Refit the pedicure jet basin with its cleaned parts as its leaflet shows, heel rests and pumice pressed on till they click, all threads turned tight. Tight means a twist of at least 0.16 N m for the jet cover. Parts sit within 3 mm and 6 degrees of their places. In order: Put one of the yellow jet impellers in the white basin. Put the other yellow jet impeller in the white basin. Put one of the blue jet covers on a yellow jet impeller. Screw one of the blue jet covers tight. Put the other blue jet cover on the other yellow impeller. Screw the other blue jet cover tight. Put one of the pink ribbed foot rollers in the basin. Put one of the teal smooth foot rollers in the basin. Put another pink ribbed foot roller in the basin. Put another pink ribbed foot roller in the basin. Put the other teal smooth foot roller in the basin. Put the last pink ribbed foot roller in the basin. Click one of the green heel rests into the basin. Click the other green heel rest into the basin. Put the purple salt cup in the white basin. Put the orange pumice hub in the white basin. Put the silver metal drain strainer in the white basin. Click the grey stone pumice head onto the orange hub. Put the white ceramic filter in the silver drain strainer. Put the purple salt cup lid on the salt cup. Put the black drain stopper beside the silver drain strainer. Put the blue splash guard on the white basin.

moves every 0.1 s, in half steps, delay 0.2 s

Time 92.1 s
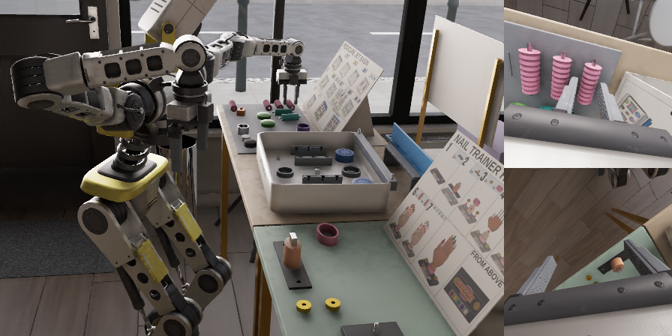C525 R475627524500600500534500594110e404586516 L546686796500600500599500515033e489621753

hold
L501500498500500500484
hold
hold
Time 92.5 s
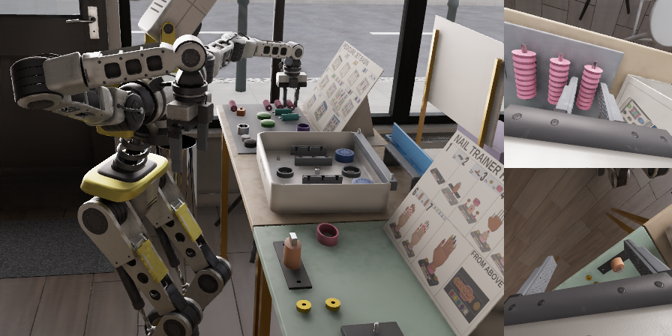C525 R475627524500600500534500594110e404586516 L546687796500600500599500516033e489621753

hold
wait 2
L501474498500500500490
L501448489
L504430469
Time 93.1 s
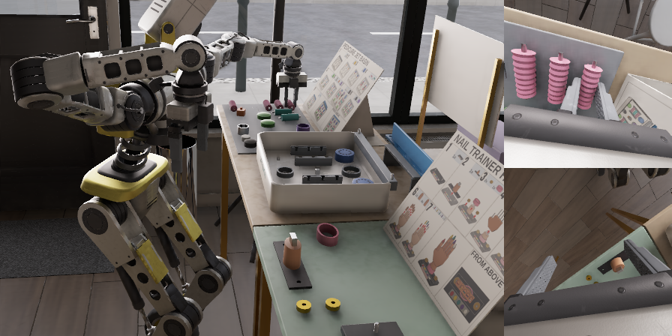C525 R475627524500600500534500594110e404586516 L546686796500600500599500515025e488621753

L506424445499502502500
L509434425
L510450408e472502507
L511468397e480506506
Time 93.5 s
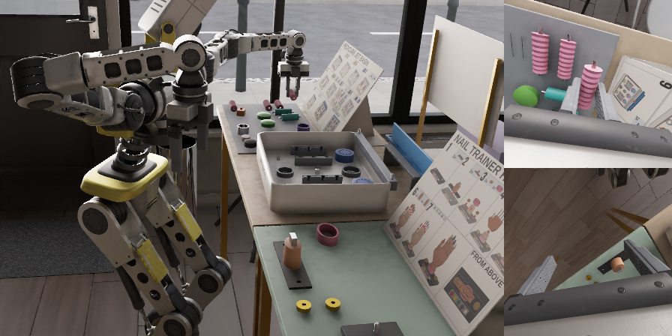C525 R475627524500600500534500594110e404586516 L547671787500600500599500515025e482619755

L512480393e490504502
L512490389e500502500
L512496389497502501500
L512498389
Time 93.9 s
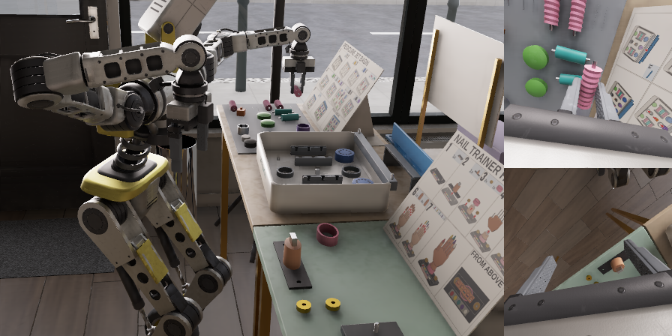C525 R475627524500600500534500594110e404586516 L550664765500600501599500515025e479620756

L513500387
L513500387
L512498389500502500500
L514498390
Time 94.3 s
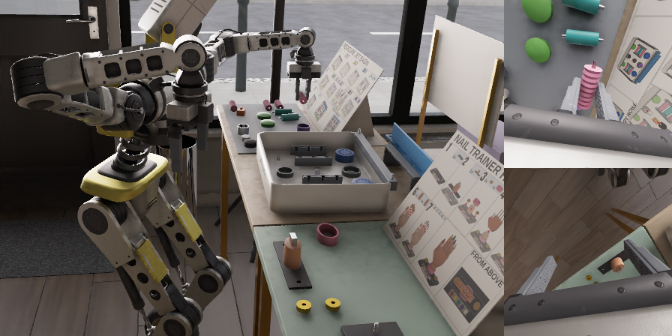C525 R475627524500600500534500594110e404586516 L553664741500600500599500514025e484620755

L513498391
L513498391
L511498391
L511498391
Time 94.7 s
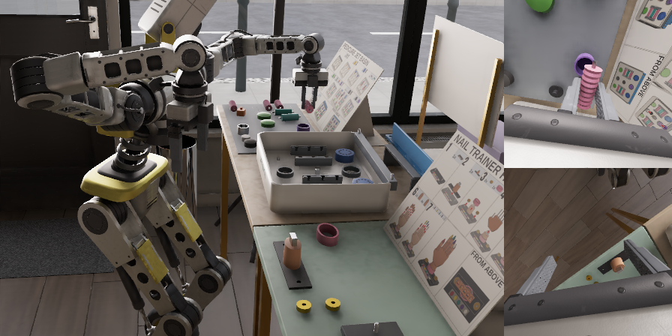C525 R475627524500600500534500594110e404586516 L556663716500600501599500513025e496620751

L511496391498502499500e568496459
Re498498499 L513496391e568492452
L513498391e571492443
L513498391e568496439
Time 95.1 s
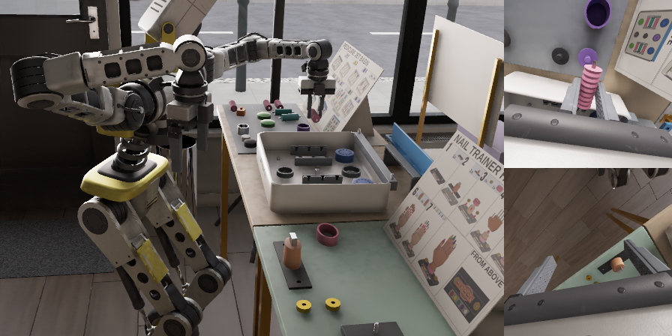C525 R475627524500600500534500594110e404586516 L559662692500600500599500512025e511619742

L513496391e564494433
L510496392500502500500
L510496392
L513498391
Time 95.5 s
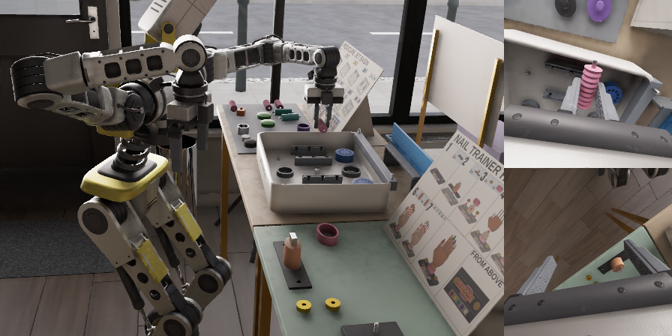C525 R475627524500600500534500594110e404586516 L562662668500600500599500512025e526618726

L513498391
L513500391498502499500
L513502391
L512508393e523494403
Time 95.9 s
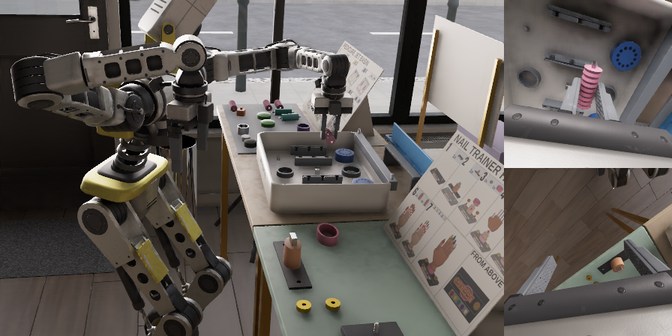C525 R475627524500600500534500594110e404586516 L564661644500600501599500511025e537617706

L511518395
L511534401
L510550417
L507556446498502499500
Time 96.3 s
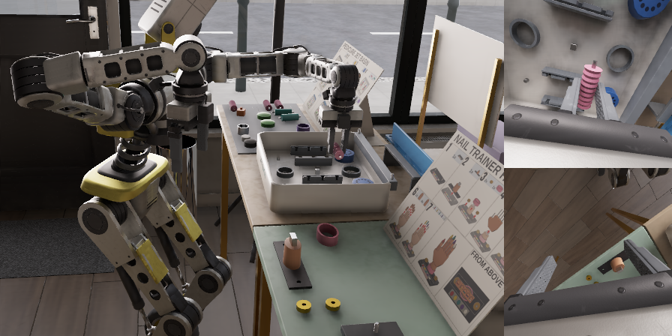C525 R475627524500600500534500594110e404586516 L567664620500600500599500511025e541618684

L504554473
L502534492
hold
L502500501
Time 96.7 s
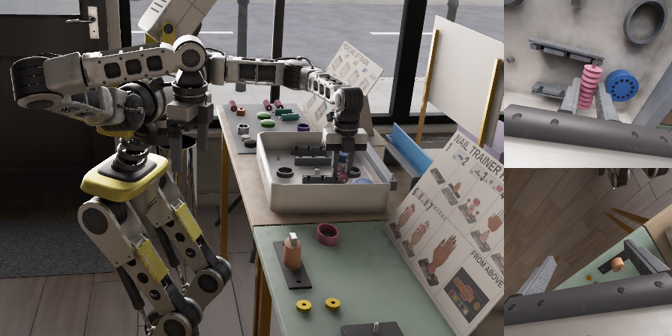C525 R475627524500600500534500594110e404586516 L568676610500600500600500510025e541623676

hold
hold
L499504502
L499510502
